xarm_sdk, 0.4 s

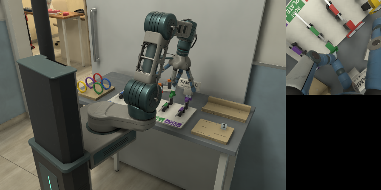R 493 -56 135, -3 16 -99, 99 17 0, 0, tips 0 -7 156, 109 0 150, 0 7 157, -105 0 153. Base. Camera -541 -725 682, 68 58 -45, 65 -76 1
arm.set_servo_cartesian([493.4, -55.9, 135.4, -179.7, -9.5, 99.8])
arm.set_gripper_position(0)
arm.move_thumb(0.0, -6.7, 155.9)
arm.move_index(108.8, 0.0, 150.4)
arm.move_middle(0.0, 6.9, 156.6)
arm.move_ring(-104.7, 0.0, 152.9)
base.move(0.0, 0.0, 0.0)

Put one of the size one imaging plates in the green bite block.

arm.set_servo_cartesian([495.1, -51.5, 136.1, -180.0, -10.0, 99.8])
arm.move_thumb(0.0, 14.9, 140.6)
arm.move_index(102.8, 0.0, 153.7)
arm.move_middle(0.0, -26.3, 129.2)
arm.move_ring(-103.6, 0.0, 153.0)
base.move(0.1, 0.0, 0.0)
